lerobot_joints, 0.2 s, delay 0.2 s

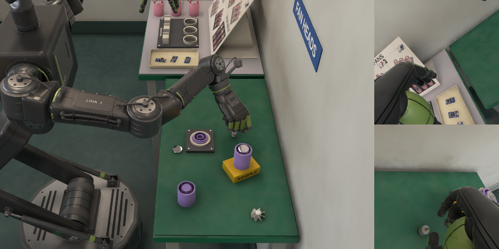R joints 81 10 -83 64 -137 98 -81, 625 -102 44, -1 0 -100, 65 -76 -1, 16, tips 17 25 106, 17 69 107, 6 43 74, -10 40 66, -22 39 60. L joints 106 71 -66 128 87 -98 56, 382 269 272, 0 0 -100, -100 0 0, 96, tips 15 12 123, 21 -106 124, 4 -106 125, -13 -107 122, -28 -104 102. Torso joints 331. Camera 446 -1043 952, 2 73 -69, 100 -3 0
{"right_j1.pos": 80.7, "right_j2.pos": 10.2, "right_j3.pos": -82.9, "right_j4.pos": 63.6, "right_j5.pos": -136.7, "right_j6.pos": 98.0, "right_j7.pos": -80.7, "right_grip.pos": 17, "right_thumb_x.pos": 17.1, "right_thumb_y.pos": 24.7, "right_thumb_z.pos": 106.2, "right_index_x.pos": 17.2, "right_index_y.pos": 68.6, "right_index_z.pos": 107.5, "right_middle_x.pos": 5.9, "right_middle_y.pos": 43.4, "right_middle_z.pos": 74.3, "right_ring_x.pos": -9.9, "right_ring_y.pos": 40.1, "right_ring_z.pos": 66.0, "right_little_x.pos": -21.5, "right_little_y.pos": 39.0, "right_little_z.pos": 59.8, "left_j1.pos": 105.8, "left_j2.pos": 70.6, "left_j3.pos": -65.6, "left_j4.pos": 128.2, "left_j5.pos": 87.3, "left_j6.pos": -97.6, "left_j7.pos": 56.0, "left_grip.pos": 100, "left_thumb_x.pos": 15.0, "left_thumb_y.pos": 12.0, "left_thumb_z.pos": 123.1, "left_index_x.pos": 21.1, "left_index_y.pos": -105.6, "left_index_z.pos": 124.2, "left_middle_x.pos": 4.0, "left_middle_y.pos": -106.2, "left_middle_z.pos": 125.3, "left_ring_x.pos": -12.6, "left_ring_y.pos": -106.9, "left_ring_z.pos": 121.5, "left_little_x.pos": -28.2, "left_little_y.pos": -104.4, "left_little_z.pos": 102.2, "t1.pos": 331.2}

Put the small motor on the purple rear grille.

{"right_j1.pos": 79.1, "right_j2.pos": 9.9, "right_j3.pos": -84.0, "right_j4.pos": 63.1, "right_j5.pos": -137.5, "right_j6.pos": 96.2, "right_j7.pos": -80.0, "right_grip.pos": 17, "right_thumb_x.pos": 17.1, "right_thumb_y.pos": 24.5, "right_thumb_z.pos": 106.3, "right_index_x.pos": 17.0, "right_index_y.pos": 69.2, "right_index_z.pos": 106.9, "right_middle_x.pos": 5.9, "right_middle_y.pos": 42.8, "right_middle_z.pos": 74.2, "right_ring_x.pos": -10.0, "right_ring_y.pos": 40.2, "right_ring_z.pos": 65.4, "right_little_x.pos": -21.8, "right_little_y.pos": 38.9, "right_little_z.pos": 59.8, "left_j1.pos": 105.9, "left_j2.pos": 70.6, "left_j3.pos": -65.6, "left_j4.pos": 128.2, "left_j5.pos": 87.3, "left_j6.pos": -97.6, "left_j7.pos": 56.0, "left_grip.pos": 100, "left_thumb_x.pos": 15.0, "left_thumb_y.pos": 11.9, "left_thumb_z.pos": 123.1, "left_index_x.pos": 21.1, "left_index_y.pos": -105.6, "left_index_z.pos": 124.2, "left_middle_x.pos": 4.0, "left_middle_y.pos": -106.2, "left_middle_z.pos": 125.3, "left_ring_x.pos": -12.6, "left_ring_y.pos": -106.9, "left_ring_z.pos": 121.5, "left_little_x.pos": -28.2, "left_little_y.pos": -104.3, "left_little_z.pos": 102.2, "t1.pos": 331.2}
